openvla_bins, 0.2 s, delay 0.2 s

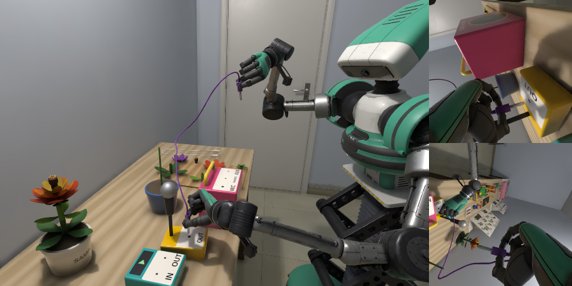R 63 -173 753, -88 46 11, 6 34 -94, 2, tips 17 34 106, 20 58 107, 6 45 63, -10 43 56, -22 42 50. L -86 207 696, -89 35 31, -18 35 -92, 3, tips 18 -33 106, 20 -58 108, 6 -46 62, -10 -43 56, -22 -42 50. Base. Camera 527, 1 -94 -33

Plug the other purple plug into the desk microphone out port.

128 128 128 128 128 128 0 128 128 128 128 128 128 128 128 128 128 128 128 128 128 128 128 128 128 128 128 128 0 128 128 128 128 128 128 128 128 128 128 128 128 128 128 128 128 128 128
